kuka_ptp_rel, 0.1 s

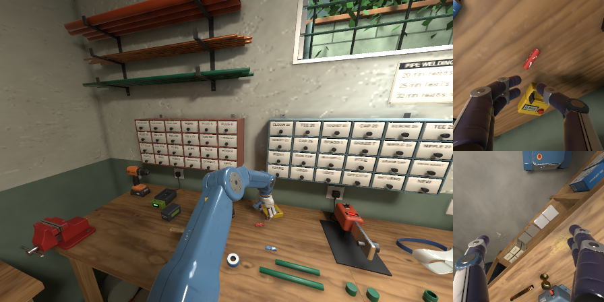R joints 136 0 54 0 -80 -90, 663 -225 217, 1 0 -100, 0 100 0, 126, tips 0 -75 146, 12 74 147, -12 74 147. L joints 132 41 60 -34 -52 -101, 618 599 77, 20 16 -97, -14 98 14, 24, tips 0 21 145, 12 -20 146, -12 -20 147. Torso joints 710. Camera 123 83 620, 45 85 -27, 88 -47 -2

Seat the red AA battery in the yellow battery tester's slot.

R: PTP_REL {A1 0.08, A2 -0.04, A3 0.11, A4 0.01, A5 0.04, A6 0.02}
L: PTP_REL {A1 -2.31, A2 -0.22, A3 -3.18, A4 2.61, A5 -2.94, A6 -8.30}
L: GRIP(24.9)
